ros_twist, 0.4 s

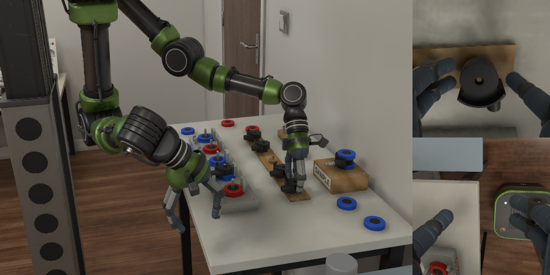R 245 -451 971, 13 2 -99, -99 -8 -13, 62, tips 0 -40 146, 12 39 147, -12 39 147. L 573 -192 878, 0 0 -100, -14 -99 0, 55, tips 0 37 145, 12 -35 146, -12 -35 147. Base. Camera 107 -1292 1510, 18 91 -39, 98 -20 -3

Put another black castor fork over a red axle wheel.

right_twist: {linear: {x: 0.000, y: 0.000, z: 0.000}, angular: {x: 0.00, y: 0.00, z: 0.00}}
right_gripper: {position: 0.063}
right_thumb: {thumb_x: 0.000, thumb_y: 0.000, thumb_z: 0.000}
right_index: {index_x: 0.000, index_y: 0.000, index_z: 0.000}
right_middle: {middle_x: 0.000, middle_y: 0.000, middle_z: 0.000}
left_twist: {linear: {x: -0.001, y: 0.001, z: 0.002}, angular: {x: 0.00, y: 0.00, z: 0.00}}
left_gripper: {position: 0.050}
left_thumb: {thumb_x: 0.000, thumb_y: -0.010, thumb_z: 0.000}
left_index: {index_x: 0.000, index_y: 0.011, index_z: 0.000}
left_middle: {middle_x: 0.000, middle_y: 0.010, middle_z: 0.000}
cmd_vel: {linear: {x: 0.000, y: 0.000}, angular: {z: 0.000}}
